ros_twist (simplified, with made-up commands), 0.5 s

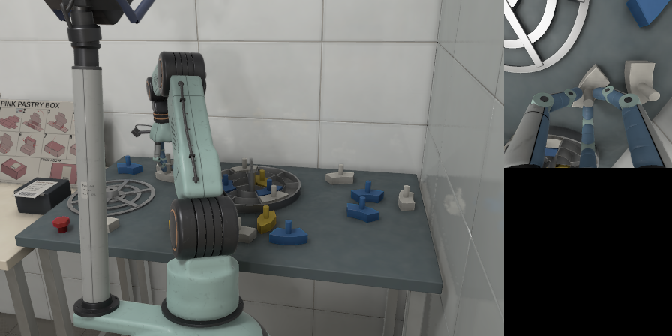R 492 309 50, 0 0 -100, 97 -24 0, 20, tips 0 -18 146, 15 8 147, -16 9 146. Base. Camera -802 -294 600, 90 23 -37, 23 -97 -2

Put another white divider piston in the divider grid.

twist: {linear: {x: 0.000, y: 0.000, z: -0.001}, angular: {x: 0.00, y: 0.00, z: 0.00}}
gripper: {position: 0.000}
thumb: {thumb_x: 0.000, thumb_y: 0.024, thumb_z: -0.009}
index: {index_x: -0.031, index_y: -0.017, index_z: -0.016}
middle: {middle_x: 0.028, middle_y: -0.018, middle_z: -0.014}
cmd_vel: {linear: {x: 0.000, y: 0.000}, angular: {z: 0.000}}
